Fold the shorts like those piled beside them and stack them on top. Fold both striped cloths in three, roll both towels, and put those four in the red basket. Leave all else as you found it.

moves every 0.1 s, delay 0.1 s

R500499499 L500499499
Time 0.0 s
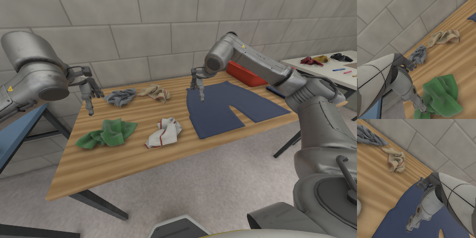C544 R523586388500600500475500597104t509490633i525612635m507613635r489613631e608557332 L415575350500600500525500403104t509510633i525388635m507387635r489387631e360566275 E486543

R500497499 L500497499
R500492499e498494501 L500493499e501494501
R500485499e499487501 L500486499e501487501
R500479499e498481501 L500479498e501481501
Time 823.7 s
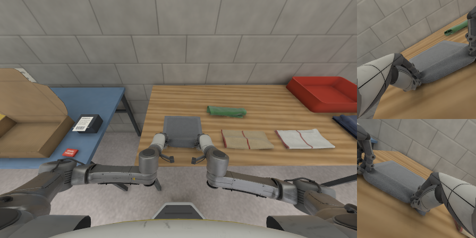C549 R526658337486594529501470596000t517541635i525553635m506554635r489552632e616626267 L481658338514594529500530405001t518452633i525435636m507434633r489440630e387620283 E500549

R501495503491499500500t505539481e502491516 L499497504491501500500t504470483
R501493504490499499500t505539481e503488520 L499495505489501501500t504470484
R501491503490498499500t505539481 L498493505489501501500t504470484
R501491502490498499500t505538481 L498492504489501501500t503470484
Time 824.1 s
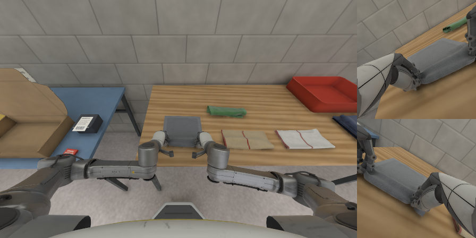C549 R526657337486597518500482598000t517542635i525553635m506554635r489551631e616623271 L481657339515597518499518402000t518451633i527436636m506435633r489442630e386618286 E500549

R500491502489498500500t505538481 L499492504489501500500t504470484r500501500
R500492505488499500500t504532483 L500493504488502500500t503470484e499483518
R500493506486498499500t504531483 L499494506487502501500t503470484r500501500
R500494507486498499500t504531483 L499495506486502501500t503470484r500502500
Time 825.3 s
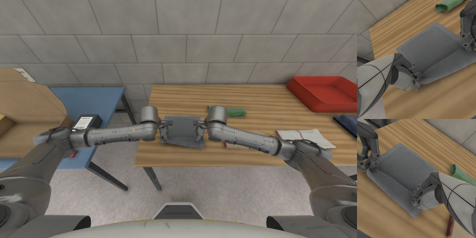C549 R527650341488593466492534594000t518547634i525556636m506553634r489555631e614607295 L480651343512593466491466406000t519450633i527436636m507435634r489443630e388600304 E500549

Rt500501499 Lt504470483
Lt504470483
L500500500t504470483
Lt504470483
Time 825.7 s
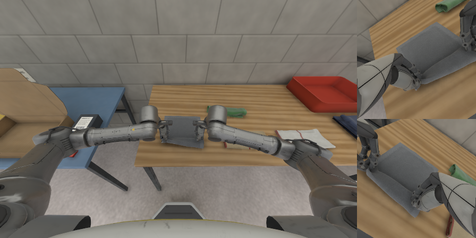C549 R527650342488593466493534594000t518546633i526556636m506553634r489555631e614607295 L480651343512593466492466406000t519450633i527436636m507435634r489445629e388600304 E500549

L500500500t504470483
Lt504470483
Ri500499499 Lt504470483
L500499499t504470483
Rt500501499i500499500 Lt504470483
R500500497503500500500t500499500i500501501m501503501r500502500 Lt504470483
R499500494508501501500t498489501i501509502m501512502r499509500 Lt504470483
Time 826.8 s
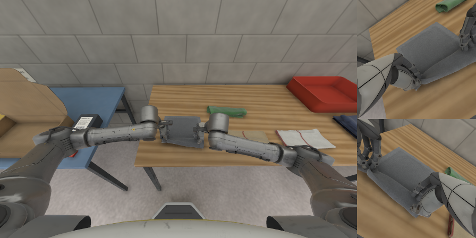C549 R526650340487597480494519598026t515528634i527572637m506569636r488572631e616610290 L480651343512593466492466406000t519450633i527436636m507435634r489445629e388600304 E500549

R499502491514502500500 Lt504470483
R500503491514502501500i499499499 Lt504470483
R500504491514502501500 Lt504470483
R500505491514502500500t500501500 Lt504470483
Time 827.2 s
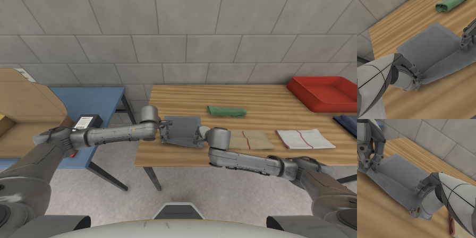C549 R526651337486599501497499600040t514522634i526579636m507578636r488579631e617617281 L480651343512593466492466406000t519450633i527436636m507435634r489445629e388600304 E500549

R500506493511501500500 Lt504470483
R500508495 Lt504470483
R500510498e501501496 Lt504470483
R500510500e500500499 Lt504470483
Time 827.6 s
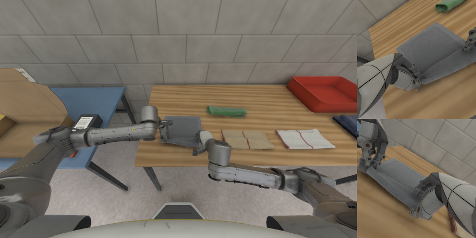C549 R526654336486598515499484599040t514523634i525579636m507578636r488579631e617621274 L480651343512593466492466406000t519450633i527436636m507435634r489445629e388600304 E500549

R500509500e499501498 Lt504470483
R500506499e499502498 Lt504470483
R499504499e499501499 Lt504470483
R499504499e499501500 Lt504470483
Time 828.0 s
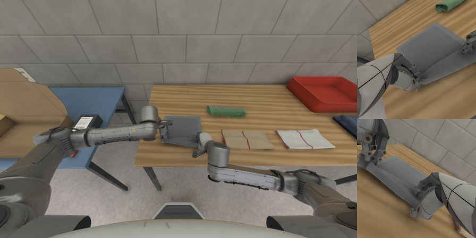C549 R526657336486598515499484599039t514523634i525579636m507578635r488579631e617622272 L480652343512593466492466406000t519450633i527436636m507435634r489445629e388600304 E500549

R500504499i500499499 Lt504470483
Rr501500500 Lt504470483
Lt504470483
Lt504470483
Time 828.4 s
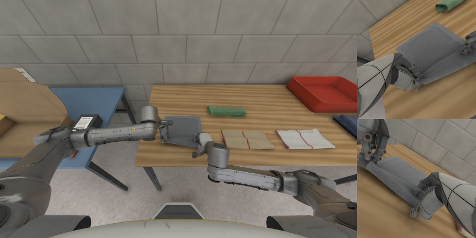C549 R526658336486598516499484599039t514523634i525578635m507578635r489579631e617622272 L480652343512593466492466406000t519450633i527436636m507435634r489445629e388600304 E500549

Lt504470483
R500502499500501500500t501503500i500498500m500497500r500497500 Lt504470483
R500502499501501500500t501505500i500496500m500495500r500495500 Lt504470483
R499503500502500500500 Lt504470483
R500503500502500501500t501504500i500496500m500495500r500495500 Lt504470483
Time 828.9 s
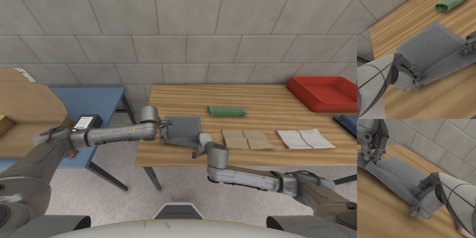C549 R526658336486597518499482598034t515526634i525576635m507576635r489576631e616623272 L480652343512593466492466406000t519450633i527436636m507435634r489445629e388600304 E500549

R500502500502500501500t501503500i500496500m500496500r500495500 Lt504470483
R500502500502500500500t501503500m500496500r500495500 Lt504470483
R500503500502501500500t501503500i500496500m500496500r500495500 Lt504470483
R500503500502501500500t501503500i500496500m500496500r500494500 Lt504470483
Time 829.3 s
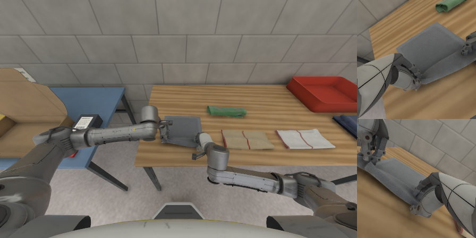C549 R526658337486597522499478598026t515530634i525573635m507572635r489572632e616623271 L480651343512593466492466406000t519450633i527436636m507435634r489445629e388600304 E500549

R500502500t501503500i500496500m500496500 Lt504470483
R500502500502500500500t501503500i499495500m500496500r499494500 Lt504470483
R500503501t501503500i499495500m500496500r499494499 Lt504470483
R500503500502501501500t501503500i500495500m500496500r500493499 Lt504470483
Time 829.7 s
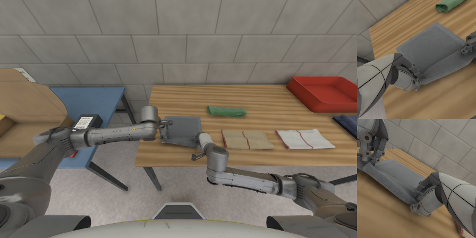C549 R526658338486596525500474597019t516533634i525568636m507568635r489568632e616624270 L480652343512593466492466406000t519450633i527436636m507435634r489445629e388600304 E500549

R500502500502501501500t501503501i500494500m500496501r500493499 Lt504470483
R500502500502501500500t501503501i500494500m500496501 Lt504470483
R500502500502500500500t501504500i500494499m500496500r500494500 Lt504470483
Rt501506500i500493500m500495500r500494500 Lt504470483
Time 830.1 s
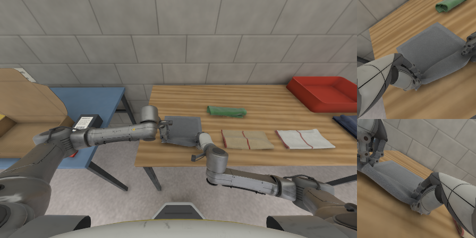C549 R526658339486595529501471596010t516536635i525563636m507563635r489563632e616625269 L480651343512593466492466406000t519450633i527436636m507435634r489445629e388600304 E500549

Rt501507500i500493500m500495500r500494499 Lt504470483
Ri499493499m500495500r500495499 Lt504470483
Rt501507499i499491498m500499499r500498499 Lt504470483
Rt502518494i498488496m499494497r500496498 Lt504470483
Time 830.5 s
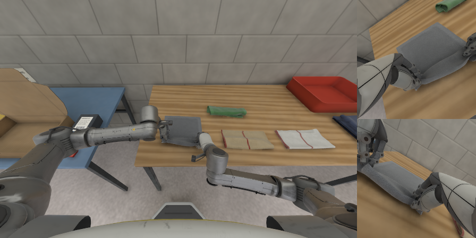C549 R526658339486594530501470595005t516538636i525558637m507561636r489559632e616625268 L480651343512593466492466406000t519450633i527436636m507435634r489445629e388600304 E500549

Rt504531488i496482493m499490496r500495498 Lt504470483
Rt505540480i494477489m499486494r500494497 Lt504470483
Rt505539480 Lt504470483
Rt505539481 Lt504470483
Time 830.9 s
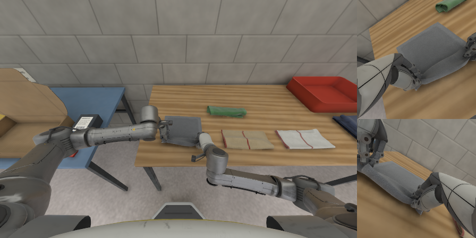C549 R526658339486594530501470595002t517540635i526556636m507562636r488556630e616625268 L480651343512593466492466406000t519450633i527436636m507435634r489445629e388600305 E500549

Rt505539481 Lt504470483
Rt505539481 Lt504470483
R501502500496500500500t505539481e501495507 Lt504470483
R501499501491499500500t505539481e502491515 Lt504470483
R501497502487499499500t505539481 Lt504470483
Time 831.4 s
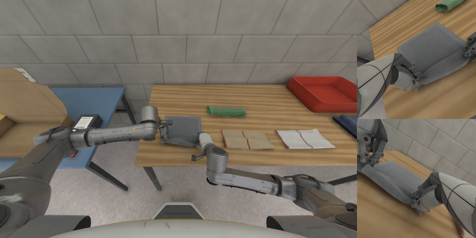C549 R526658339485595527501473596002t517541635i525556636m507561636r489554629e616625269 L480652344512593466492466406000t519450633i527436636m507435634r489445629e388600305 E500549

R502495502486498499500t505539481 Lt504470483
R501493502485498499500t505539480 Lt504470483
R501493502486498500500t505539480 L500500499t504470483
R500492503485498500500t505539481 Lt504470483
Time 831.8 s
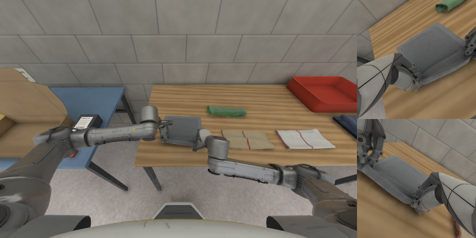C549 R527656339486599507498492600001t517540635i525556636m507561636r489554629e617620277 L480651343512593466492466406000t519450633i527436636m507435634r489445629e388600304 E500549

R501493505484498499500t505539481e500480528 L500500500499500500500t504470483
R500493508483498499500t505539481 L500499501498500500500t504470483
R500493509482498499500t505539481 L500499502498500500500t504470483
R500493507482497499500t505539481 L500499502t504470483
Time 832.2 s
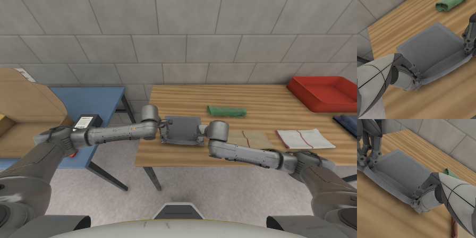C549 R527653341487598484495515599001t517540635i525555636m507560635r489553629e617613287 L480651344512593464492465407000t519450633i527436636m507435634r489445629e388600305 E500549

R500493507482497499500t505539481 L500499501499500500500t504470483e501495504
R500495505486498500500t505539481 L500499500499500500500t504470483
Rt505539481 Lt504470483
Rt505539481 Lt504470483
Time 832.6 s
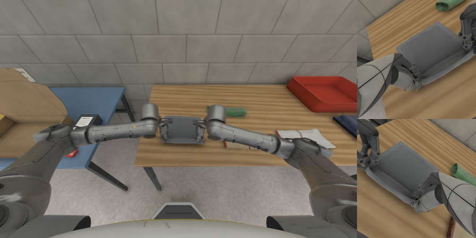C549 R527651342488592463492537593001t517540636i525555636m507560635r489553629e614606296 L480652344512592462492463407000t519450633i527436636m507435634r489445629e389598306 E500549

Rt505539481 Lt504470483
R500499499t505539481 Lt504470483
Rt505539481 Lt504470483
Rt505539481 Lt504470483
Rt505539481 L499499499t504470483
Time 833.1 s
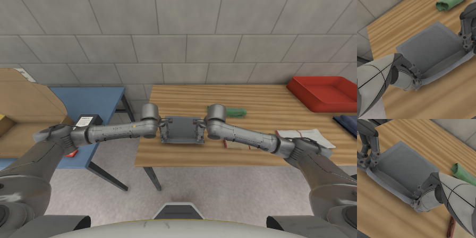C549 R527651342488592463492537593001t517540636i525555636m507560635r489553629e614605296 L480651344512592462492463407000t519450633i527436636m507435634r489445629e389598306 E500549

Rt505539481 Lt504470483
Rt505539481 Lt504470483
Rt505539481 Lt504470483
Rt505539481 Lt504470483
R500499500499500500500t505539481 L500500499499500500500t504470483
R500499503496499500500t505539481 L500500502497501500500t504470483
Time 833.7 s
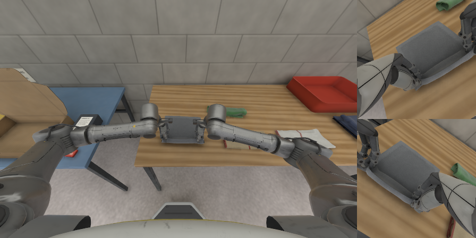C549 R527651342488592463492537593001t517540636i525555636m507560635r489553629e614605296 L480651344512592462492463407000t519450633i527436636m507435634r489445629e388598306 E500549

R500499506494499499500t505539481 L500499505494501500500t504470483
R500499507492499499500t505539481 L500499508492501501500t504470483
R500499508492499500500t505539481 L500499508492501501500t504470483
R500499508492499500500t505539481 L500498508492501500500t504469483
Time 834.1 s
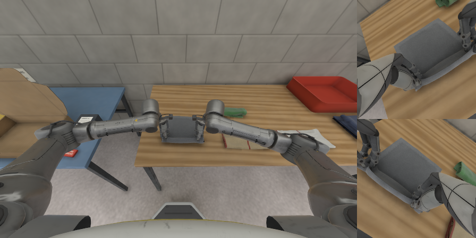C549 R527651345489588454491545589001t517540636i525555636m507560635r489553629e612604299 L480652346511588454490455411000t519450633i527436636m507436634r489445629e390596308 E500549

R500499507492499500500t505540481 L500498507492501500500t504469483
R500499507493499500500t505540481 L500500507493501500500t504469483
R500501508493499500500t505540481 L500502507493501501500t504469483
R500502508493499499500t505540480 L500502508493501501500t504469483
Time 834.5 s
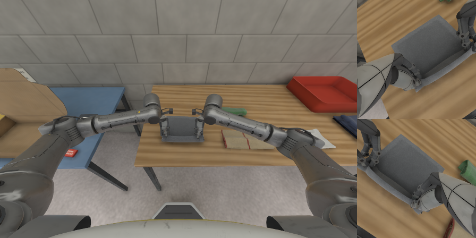C549 R527651348490583444490555583001t517540636i525555636m507560635r489553629e610601303 L480651349510582444489445417000t518450633i527436636m507436633r489445629e393594311 E500549

R500502508493499499500t505540480 L500502508493501500500t504469483
R499502507493499500500t505540480 L500502508494501500500t504469483
R499502507494499500500t505540480 L500502508494501500500t504469483
R500503506494499500500t505540480 L500503507494501501500t504469483
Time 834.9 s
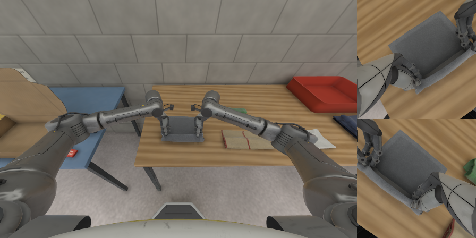C549 R527652351491576436489563577001t517540636i525555636m507559635r489553629e606600307 L480652352509576436488437423000t518450633i527436636m507436633r489445629e397593314 E500549

R500504506494499500500t505540480 L500504506494501501500t504469483
R500504506495499500500t505540480 L500504505495501500500t504469483
R500504505495499500500t505540480 L499504505495500500500t504469483
R500505505495499499500t505540480 L500505505495500500500t504469483
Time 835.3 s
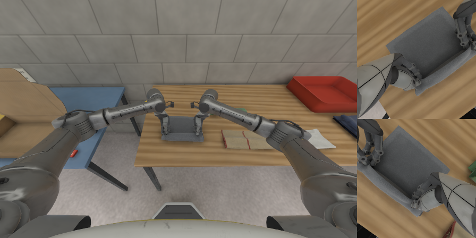C549 R527654353492571430488569571001t517540636i525555636m507559635r489553629e601599310 L480654355507571430487431429000t518450633i527436636m507436633r489445629e401592317 E500549

R500504505495499499500t505540480 L500505505495501500500t504469483
R500502503t505540480 Lt504469483
R499500500499500500500t505540480 Lt504469483
Rt505540480 L500499499t504469483
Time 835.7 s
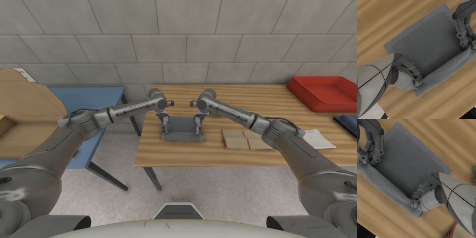C549 R527655355493567426488573567001t517540636i525555636m507559635r489553629e598599312 L480656356507566425487427433000t518450633i527436636m507436633r489445629e405592318 E500549

Rt505540480 Lt504469483
Rt505539481m499489495 Lt504470483
R501499499501500500500t503529487i497488494m499494497r500505501 L500499499t502481490i496515494m500502499r500496501
R500497498t500507495i500504498m500504499r500511502 L500498498501500500500t499502498i497502498m500496501r500489502
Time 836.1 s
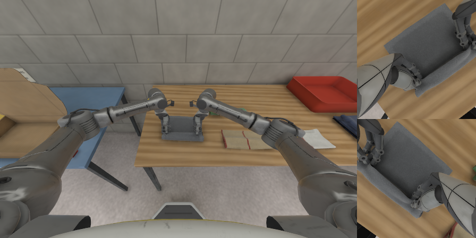C549 R527655355493567426488573567001t517540636i525555636m506559635r489554629e598599313 L480656357507567426487427433000t518450633i527436636m507436633r489445629e405592318 E500549

R500496497502500500500t499492499i500515500m500511500r500515502 L500497497502500500500t497518501i498493500m500493502r500486502
R500496496502500500500t498489499i501517500m501512500r500513501 L500496496502500500500t497520501i499492500m500492502
R500496496502501500500t498487500i500514500m500510501r500509501 L499496497502499500500t497519502i500492501m500493502r500493500
R500496497502501500500t499494500i500505500m500503501r500504500 L499497497502499500500t499507500i500497500m500495501
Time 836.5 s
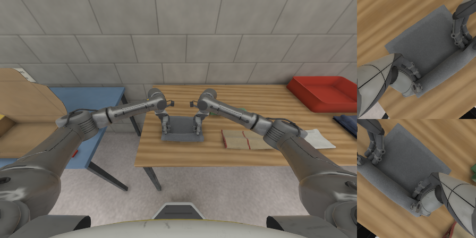C549 R527654354493568427488572569022t516533634i525571636m507570635r488570631e599599312 L480655356507568427487428431022t516467634i525430636m507430635r489431631e404592318 E500549

R500496498t500499500i500499500 L500497497502500500500t500501500
R500497498502500500500m500499500e502496501 L500497498502500500500
R500497501504500500500 L500497501503500500500t500499500
R500497503505501500500 L500498503505499500500m500501500
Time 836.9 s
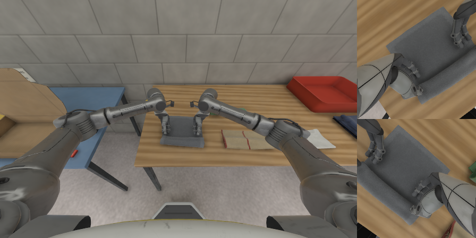C549 R527653354493571430488570571026t515530634i525572636m506572635r488572631e601598311 L480654356507571430488431429028t515471634i525428635m507426636r489428631e403592317 E500549

R500498504506501501500 L500498505506499500500m500502500
R500498505507501501500 L500497504507499500500
R500493502510501500500 L500493502510499499500
R500488498514502500500 L499488498514498499500
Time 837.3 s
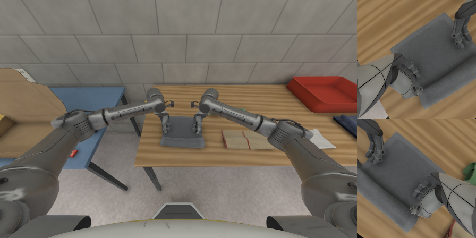C549 R527653357491577437489563577026t515530634i525572635m506572635r488572631e602598310 L480653358508577436488437423027t515471634i525428635m507428636r489428631e401592317 E500549

R500485495517502501500 L499485496517497499500
R501486494517502501500 L499486494517497499500e484499491
R501491492517503500500 L500491492517498499500
R500496489517503500500 L500495489517498500500
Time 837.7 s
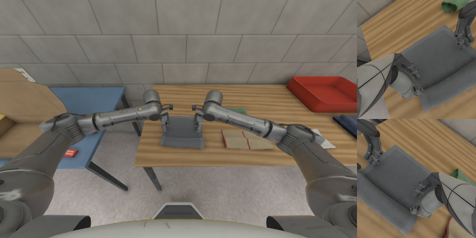C549 R527648356489589457491543590026t515530634i525571635m506572635r488572631e609599306 L480648358511589456491457410026t515471634i525428635m507428636r489428631e394592313 E500549

R499498487517502501500 L500498486517498499500
R500498486517502501500 L499498486517497499500
R500499486517503501500 L499499486517498499500
R500499487517503501500 L500500486517498500500
